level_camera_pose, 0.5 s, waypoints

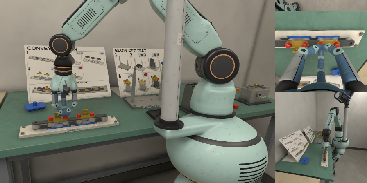R -253 326 694, -1 100 -1, -99 -1 11, 0, tips 0 -8 147, 7 3 147, -6 3 147. Base. Camera 394, 2 31 95, 100 -7 0
R437582423499600499401499511000t500500500i500500500m500500500 B500500500

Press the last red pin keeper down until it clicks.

R437582423500600500401500511003t500494499i504503498m496503498 B499500500
